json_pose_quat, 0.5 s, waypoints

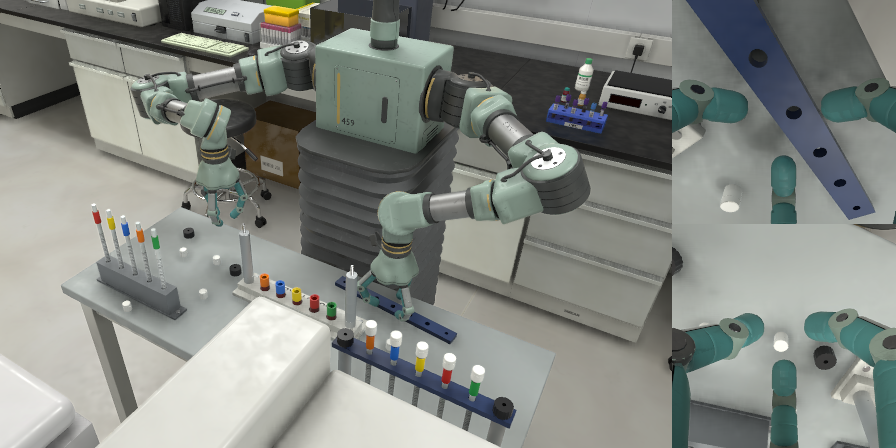R 376 -223 99, 0 0 -100, 17 99 0, 32, tips 0 -23 146, 21 12 146, -21 12 147. L 366 218 17, 0 0 -100, -99 12 0, 51, tips 0 34 135, 29 -16 134, -29 -17 134. Base. Camera 1181 557 831, -71 -42 -57, -51 86 1
{"right": {"position": [0.376, -0.223, 0.099], "rotation": [0.001, -0.086, -0.996, -0.001], "gripper": 0.032, "thumb": [0.000, -0.023, 0.146], "index": [0.021, 0.012, 0.146], "middle": [-0.021, 0.012, 0.147]}, "left": {"position": [0.366, 0.218, 0.017], "rotation": [0.000, 0.665, -0.747, -0.002], "gripper": 0.051, "thumb": [0.000, 0.034, 0.135], "index": [0.029, -0.016, 0.134], "middle": [-0.029, -0.017, 0.134]}, "base": [0.000, 0.000, 0.000]}

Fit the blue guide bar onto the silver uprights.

{"right": {"index": [0.021, 0.011, 0.147]}, "left": {"position": [0.367, 0.219, -0.001], "gripper": 0.052, "index": [0.030, -0.017, 0.134]}}
